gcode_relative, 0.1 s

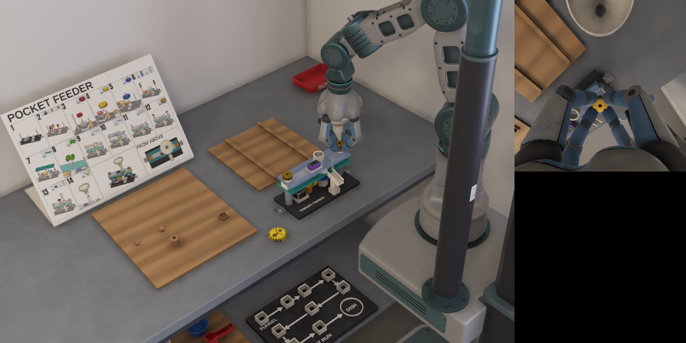R 436 -27 111, 0 0 -100, -100 -7 0, 19, tips 0 -19 156, 19 0 156, 0 18 156, -19 0 156. Base. Camera -590 934 1148, 65 -44 -62, -61 -79 -8

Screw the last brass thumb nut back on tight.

G91 G1 X-0.1 Y0.0 Z-0.8 A0.0 B0.0 C0.0 S4.4
